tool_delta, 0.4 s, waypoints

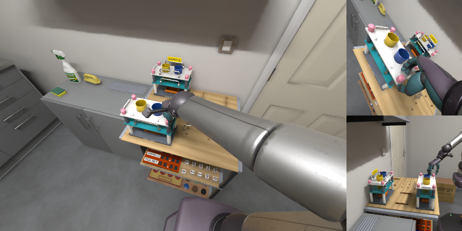R -23 464 389, -4 100 5, -27 -5 96, 40, tips 15 19 124, 24 74 125, 6 74 125, -10 40 62, -22 40 56. Base. Camera 1517, 0 75 66, 100 0 0

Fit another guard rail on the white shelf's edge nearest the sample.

R501501479500500500501t500499500i500500500m500500500r500500503l501499503 B500500500
